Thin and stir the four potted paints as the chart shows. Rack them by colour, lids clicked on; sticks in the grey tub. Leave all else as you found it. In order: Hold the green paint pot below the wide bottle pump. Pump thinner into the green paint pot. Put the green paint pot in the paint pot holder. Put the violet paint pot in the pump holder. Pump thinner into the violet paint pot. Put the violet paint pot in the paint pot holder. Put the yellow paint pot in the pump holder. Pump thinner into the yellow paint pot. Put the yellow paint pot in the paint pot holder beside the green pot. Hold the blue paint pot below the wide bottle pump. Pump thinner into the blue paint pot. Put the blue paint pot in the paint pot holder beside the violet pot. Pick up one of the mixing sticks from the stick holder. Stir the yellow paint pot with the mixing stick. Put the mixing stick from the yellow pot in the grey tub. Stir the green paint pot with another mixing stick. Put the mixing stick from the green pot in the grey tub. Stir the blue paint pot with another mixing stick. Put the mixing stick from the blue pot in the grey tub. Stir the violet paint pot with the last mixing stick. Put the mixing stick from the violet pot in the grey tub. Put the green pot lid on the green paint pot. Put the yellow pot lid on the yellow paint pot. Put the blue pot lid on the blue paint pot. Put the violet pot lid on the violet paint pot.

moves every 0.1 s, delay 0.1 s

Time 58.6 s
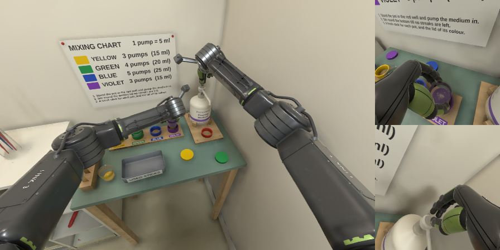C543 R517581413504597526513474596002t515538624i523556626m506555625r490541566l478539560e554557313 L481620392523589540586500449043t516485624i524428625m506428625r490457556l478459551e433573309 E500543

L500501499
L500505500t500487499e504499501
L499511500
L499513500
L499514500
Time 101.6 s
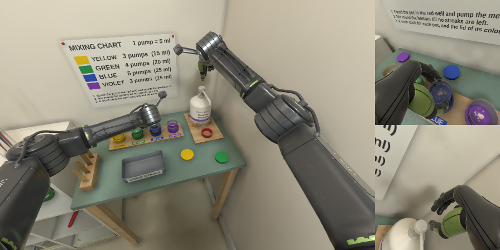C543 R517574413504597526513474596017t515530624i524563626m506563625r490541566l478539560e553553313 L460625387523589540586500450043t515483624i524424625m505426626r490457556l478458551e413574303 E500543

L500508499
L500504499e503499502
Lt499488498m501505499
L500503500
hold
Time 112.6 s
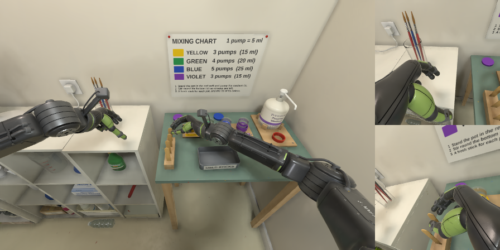C543 R484615367413550499499500600017t515530624i524563626m506563625r490541566l478539560e587592295 L440595349540589523550500414080t515501624i524406625m506406625r490460566l479461560e373557267 E500543

hold
R501499499
hold
Rt500506500i500494500m500495500
hold
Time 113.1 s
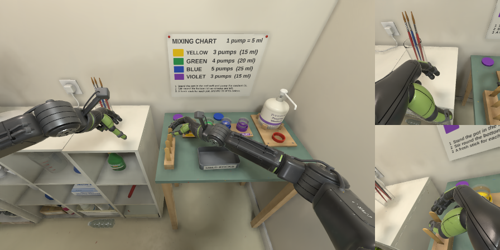C543 R482616367413550500499500600017t515530624i524563626m506563625r490541566l478539560e585593296 L440595349540589523550500414080t515501624i524406625m506406625r490460566l479461560e373557267 E500543

Rt500506500i500494500m500495500
Rt500505500i500494500m500495500
Rt500505500i500494500m500495500
Rt500505500i500495500m500495500
R501497499t500501499i500498499m500499499
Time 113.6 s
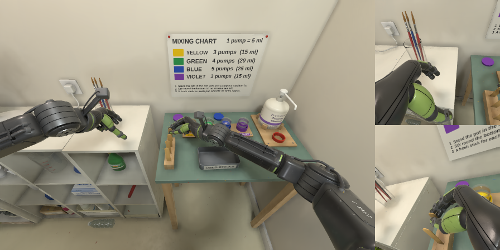C543 R482616367413550499499500600001t515539625i524554626m506555625r490541566l478539560e585593295 L440595349540589523550500414080t515501624i524406625m506406625r490460566l479461560e373557267 E500543

R501492499t500506497i499496498m500498498r500500499l500500499
R501485499t501512495i498494497m499496497r500500497l501500497
R501474498t502515494i498494497m499495497e505486506
R501467498i499495497m499496498r500500497l501501497
R504472502501502500500t503516495m500496499r500500497l501501497
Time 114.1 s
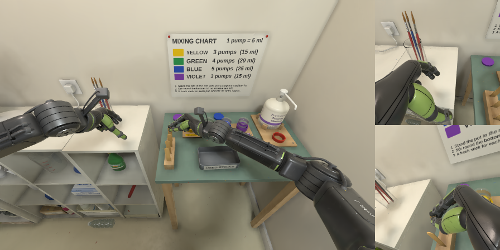C543 R482612367413550500499500600000t514539624i523550626m506553624r490541564l479539558e587590296 L440595349540589523550500414080t515501624i524406625m506406625r490460566l479461560e373557266 E500543

R508481507501504500500t503515495
R517485517501508500500m500494498r500500497l500500498
R525483527501511500500
R532484534502513500500r500501497l500500498
R535485537503514499500
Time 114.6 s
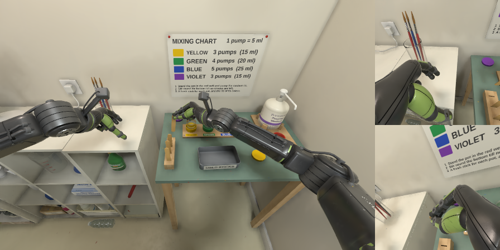C543 R489599375414550510511499599000t514540624i523549625m506553625r491540559l479540554e588587298 L440595349540589523550500414080t515501624i524406625m506406625r490460566l479461560e373557267 E500543

R534490537502515499500
R529494532502515500500m499494497r499501498l500501499e494500503
R520502521502511500500
R511505510502507500500
R504505502501504500500r500501499l500501499
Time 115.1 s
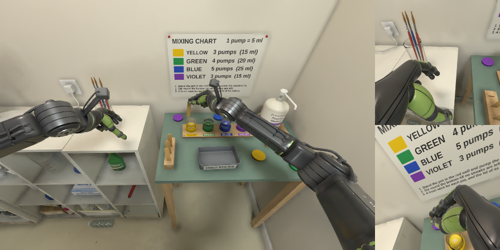C543 R504596393420550532534494594000t514539624i523549625m506553625r490542556l479541552e587586299 L440595349540589523550500414080t515501624i524406625m506406625r490460566l479461560e373557266 E500543

hold
hold
hold
R503498499494500499500
R504498498489500498500
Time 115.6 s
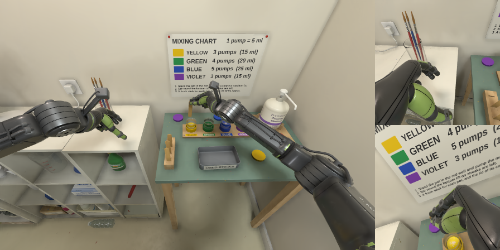C543 R505597394421550536537494592000t514539624i523549625m506553625r490543556l478542551e586588298 L440595349540589523550500414080t515501624i524406625m506406625r490460566l479461560e373557267 E500543

R504501498491500498500
R502509499494500499500
R502517500495500499500
R502523500495500499500
R501524499
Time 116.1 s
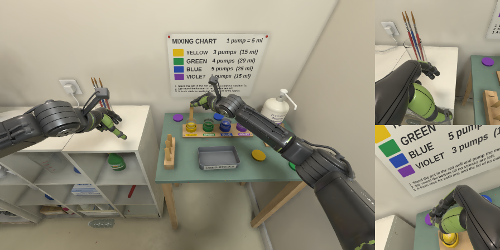C543 R506601394422557528538506592000t514539624i523549625m506553625r490543556l478542551e585585300 L440595349540589523550500414080t515501624i524406625m506406625r490460566l479461560e373557267 E500543

R501521500e497505499
R504513505t504515495i499497498m500493496
R505503510
R497498503
R489498493
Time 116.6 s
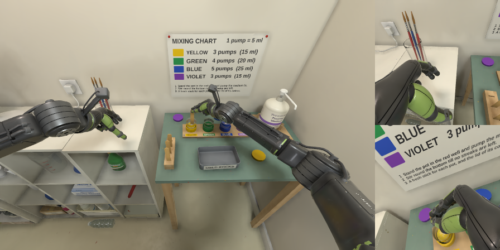C543 R507610397423558526538508592000t514539624i523549625m506553624r490543556l478542551e583586300 L440595349540589523550500414080t515501624i524406625m506406625r490460566l479461560e373557267 E500543

R492499484
R502499482
R512499491
R516499504
R509498514
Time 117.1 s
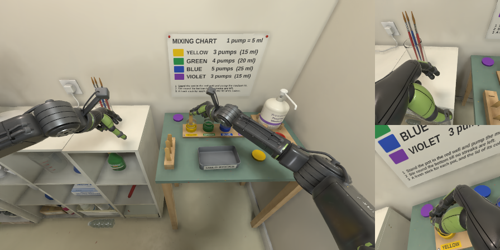C543 R506610392423558527538508592000t515539624i523549625m506553624r490543556l478542551e586588298 L440595349540589523550500414080t515501624i524406625m506406625r490460566l479461560e373557267 E500543

R500499517
R490499506
R486498493
R492498483
R502498481e511503494
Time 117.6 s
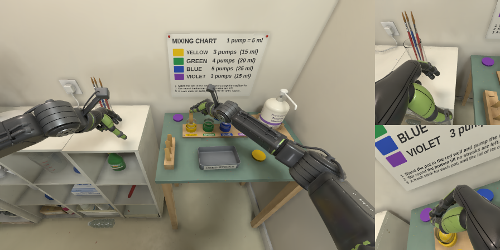C543 R505610395423558526538508592000t515539625i523549625m506553624r490543556l478542551e582587300 L440595349540589523550500414080t515501624i524406625m506406625r490460566l479461560e373557266 E500543

R512499492
R516499505
R509499514
R500500516
R490499506
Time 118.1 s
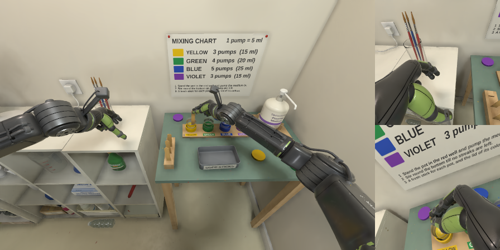C543 R508610395423558527538508592000t515539625i523549625m506553624r490543556l478542551e585586299 L440594349540589523550500414080t515501624i524406625m506406625r490460566l479461560e373557267 E500543

R486498493
R492498483
R502499482
R512499492
R516499504
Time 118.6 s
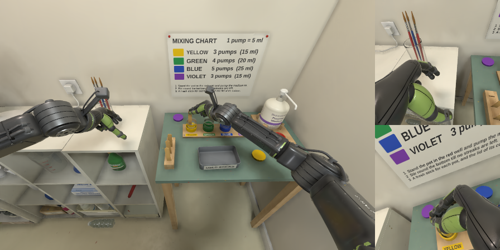C543 R505610392423558527538508592000t515539625i523549625m506553624r490543556l478542551e585588299 L440594349540589523550500414080t515501624i524406625m506406625r490460566l479461560e374557267 E500543

R509498514
R500499516e489490510
R490499506
R486498494
R492499483
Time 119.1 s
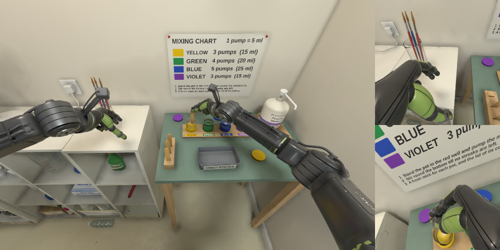C543 R507610397423558526538508592000t515539625i523549625m506553624r490543556l478542551e583586300 L440595349540589523550500414080t515501624i524406625m506406625r490460566l479461560e373557266 E500543

R503498481
R512499491
R516500505
R509499515
R500499516
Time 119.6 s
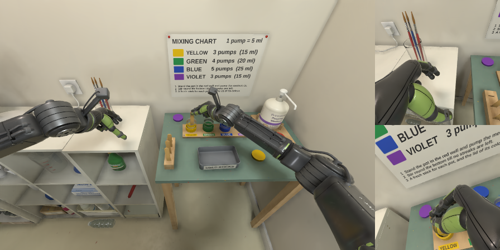C543 R508610393423557527538508592000t515539625i523549625m506553624r490543556l478542551e586588299 L440595349540589523550500414080t515501624i524406625m506406625r490460566l479461560e373557267 E500543

R490499506
R486498493
R492498483e503503497
R502498481
R512499492
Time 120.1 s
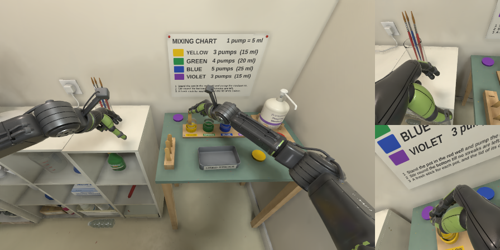C543 R504610394423558527538508592000t515539625i523549625m506553624r490543556l478542551e584587300 L440595349540589523550500414080t515501624i524406625m506406625r490460566l479461560e374557266 E500543

R516500503
R512499506
hold
Rt504516494i499498498
hold
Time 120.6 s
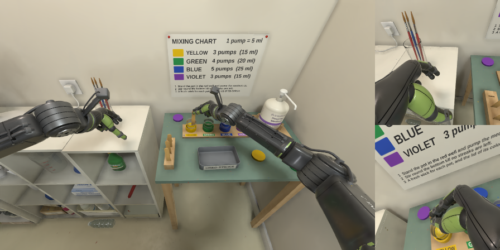C543 R509611393423558527538508592000t515539625i523549625m506553624r490543556l478542551e587587298 L440595349540589523550500414080t515501624i524406625m506406625r490460566l479461560e373557266 E500543

hold
R501499500
R499499507
R495499513
R490498506
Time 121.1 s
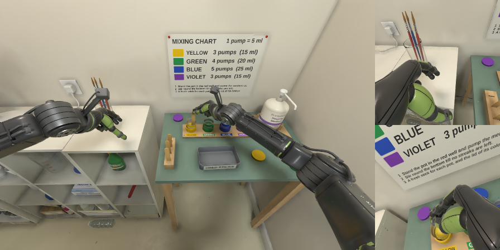C543 R509611395423558526538508592000t515539624i523550625m506553624r490543556l478542551e586587299 L440595349540589523550500414080t515501624i524406625m506406625r490460566l479461560e373557267 E500543

R486498494
R492499484
R502499481
R513498491
R516499505
